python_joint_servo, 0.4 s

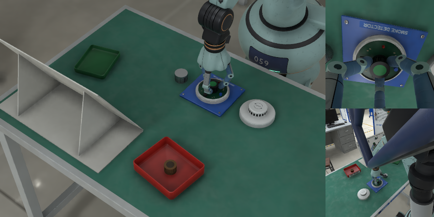R joints 8 10 121 3 38 -73, 370 -51 38, 0 1 -100, 45 89 0, 28, tips 0 -22 146, 20 11 146, -18 11 146. Torso joints 155. Base. Camera 1457 449 1172, -59 -37 -72, -51 86 -3
arm.servo_j([0.135, 0.169, 2.111, 0.053, 0.671, -1.273])
arm.gripper.move(0.028)
arm.move_thumb(0.000, -0.022, 0.146)
arm.move_index(0.020, 0.011, 0.146)
arm.move_middle(-0.018, 0.011, 0.146)
torso.move(0.155)
base.move(0.000, 0.000, 0.000)

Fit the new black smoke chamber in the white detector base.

arm.servo_j([0.136, 0.170, 2.112, 0.054, 0.670, -1.275])
arm.gripper.move(0.051)
arm.move_thumb(0.000, -0.034, 0.146)
arm.move_index(0.030, 0.017, 0.146)
arm.move_middle(-0.030, 0.017, 0.146)
